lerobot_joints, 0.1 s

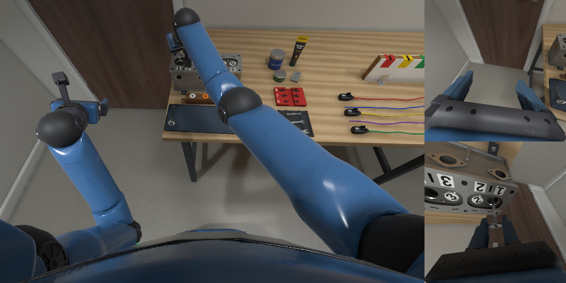R joints -24 66 37 -1 -64 0, 814 112 171, 57 25 -78, -40 91 -1, 30. L joints 18 7 144 -1 -93 161, 514 366 211, 80 29 -53, 15 -94 -29, 94. Torso joints 541. Camera 97 -2 671, 51 -1 -86, -3 -100 0
{"right_j1.pos": -24.2, "right_j2.pos": 66.0, "right_j3.pos": 36.9, "right_j4.pos": -0.6, "right_j5.pos": -64.3, "right_j6.pos": 0.2, "right_grip.pos": 32, "left_j1.pos": 18.5, "left_j2.pos": 7.3, "left_j3.pos": 143.6, "left_j4.pos": -1.3, "left_j5.pos": -92.8, "left_j6.pos": 160.6, "left_grip.pos": 100, "t1.pos": 541.5}

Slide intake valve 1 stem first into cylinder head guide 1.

{"right_j1.pos": -24.3, "right_j2.pos": 66.1, "right_j3.pos": 36.1, "right_j4.pos": -0.8, "right_j5.pos": -63.8, "right_j6.pos": 0.3, "right_grip.pos": 0, "left_j1.pos": 18.5, "left_j2.pos": 7.3, "left_j3.pos": 143.6, "left_j4.pos": -1.3, "left_j5.pos": -92.8, "left_j6.pos": 160.6, "left_grip.pos": 100, "t1.pos": 541.5}
